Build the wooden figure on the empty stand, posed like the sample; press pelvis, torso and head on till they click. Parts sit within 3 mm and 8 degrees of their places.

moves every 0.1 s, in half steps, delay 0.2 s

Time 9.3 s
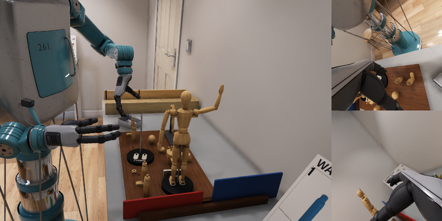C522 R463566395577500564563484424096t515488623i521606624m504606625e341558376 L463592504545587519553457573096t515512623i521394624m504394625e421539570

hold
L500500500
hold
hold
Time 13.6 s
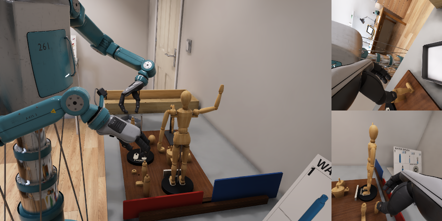C522 R484592410522590537590496456034t515523624i524572625m507571625e384570379 L466604518517587455594500535034t515478624i524429625m506429625e422537571

R514542537489496511500e543494501
R511538530e528496500
R508530521e516496498
R502518512500500500500e507498497
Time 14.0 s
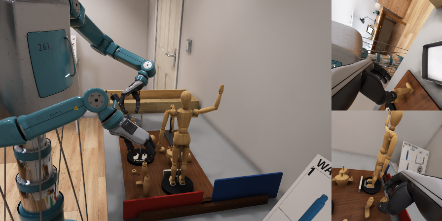C522 R487601417513595528591500458034t515523624i524572625m507572625e394569379 L466604518517588455594500535034t515478624i524429625m506429625e422537571

hold
R500500500
hold
R500502500
R505524507500498500500
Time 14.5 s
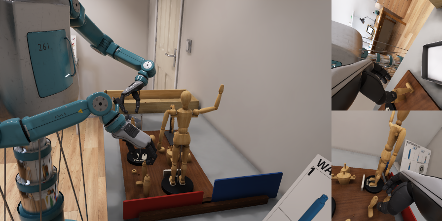C522 R487603418513595528591500458034t515523624i524572625m507572625e395569379 L466604518517587455594500535034t515478624i524429625m506429625e422537571

R509546512500496500500
R508552516500496500500e511498500
R508546514t500503500i500498500m500498500e516494492
R504536509t500506500i500496500m500495500e511496496
